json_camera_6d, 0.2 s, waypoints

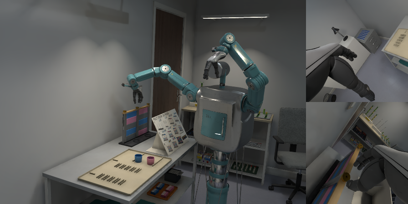R -133 -3 2293, -4 98 19, 55 -13 82, 43, tips 14 18 124, 21 76 125, 4 76 126. L 320 -139 1481, -3 98 19, 71 -11 69, 96, tips 15 12 123, 21 -106 124, 4 -106 125. Base. Camera 750, 4 -98 -18
{"right": {"position": [-0.133, -0.003, 2.293], "rotation": [-0.834, -0.134, 0.536, 0.551, -0.134, 0.824], "gripper": 0.043, "thumb": [0.014, 0.018, 0.124], "index": [0.021, 0.076, 0.125], "middle": [0.004, 0.076, 0.126]}, "left": {"position": [0.320, -0.139, 1.481], "rotation": [-0.702, -0.156, 0.695, 0.712, -0.108, 0.694], "gripper": 0.096, "thumb": [0.015, 0.012, 0.123], "index": [0.021, -0.106, 0.124], "middle": [0.004, -0.106, 0.125]}, "base": [0.000, 0.000, 0.000]}

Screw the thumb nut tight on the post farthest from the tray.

{"right": {"position": [-0.133, -0.003, 2.293], "rotation": [-0.833, -0.134, 0.536, 0.551, -0.135, 0.823], "gripper": 0.043, "thumb": [0.014, 0.018, 0.124], "index": [0.021, 0.075, 0.125], "middle": [0.004, 0.076, 0.126]}, "left": {"position": [0.320, -0.139, 1.481], "rotation": [-0.702, -0.156, 0.695, 0.712, -0.108, 0.694], "gripper": 0.096, "thumb": [0.015, 0.012, 0.123], "index": [0.021, -0.106, 0.124], "middle": [0.004, -0.106, 0.125]}, "base": [0.000, 0.000, -0.001]}
